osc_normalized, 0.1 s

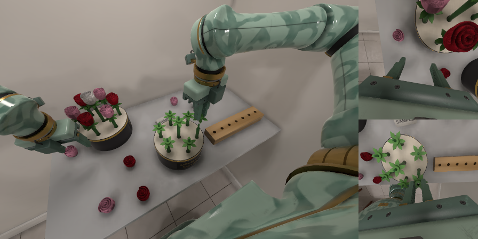R 372 -227 215, 0 1 -100, 18 -98 -1, 16. L 507 154 133, 20 -5 -98, -21 -98 1, 64. Base. Camera 160 -37 509, 57 -31 -76, -48 -88 0

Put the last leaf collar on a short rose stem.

[0.000, 0.000, 0.000, 0.000, 0.000, 0.000, 0.77, 0.096, 0.089, -0.051, -0.009, -0.021, -0.002, -0.17, 0.000, 0.000, 0.000]
